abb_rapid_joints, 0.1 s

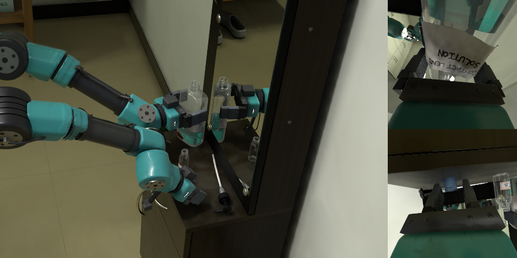R joints -2 94 30 1 16 -30, 935 -113 27, 64 29 -71, -40 92 0, 42. L joints -7 99 23 39 -48 -51, 961 134 127, 93 38 0, -38 93 0, 94. Camera 643 -1311 1254, 17 75 -63, 98 -16 8
T_ROB_R: MoveAbsJ [-1.8,94.4,29.5,0.7,16.0,-29.9], vmax, fine, tool0;
T_ROB_R: g_MoveTo 41.5;
T_ROB_L: MoveAbsJ [-7.1,99.5,22.8,38.6,-48.0,-51.0], vmax, fine, tool0;
T_ROB_L: g_MoveTo 94.0;

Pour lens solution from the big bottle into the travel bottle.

T_ROB_R: MoveAbsJ [-1.8,95.3,27.6,0.7,17.0,-29.8], vmax, fine, tool0;
T_ROB_L: MoveAbsJ [-6.9,100.9,18.9,39.8,-45.9,-52.7], vmax, fine, tool0;
